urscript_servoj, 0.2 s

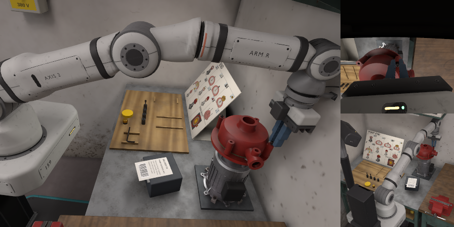R joints 0 61 30 0 89 -11, 799 -3 292, 0 0 -100, 19 -98 0, 9. Torso joints 476. Base. Camera 507 -429 637, 1 82 -58, 99 7 11
servoj([0.0045, 1.0642, 0.5315, 0.0013, 1.5447, -0.1935])
rq_move(234)
set_torso([0.476])
set_base([0.000, 0.000, 0.0000])

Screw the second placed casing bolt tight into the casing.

servoj([0.0048, 1.0649, 0.5309, 0.0008, 1.5458, -0.2037])
rq_move(254)
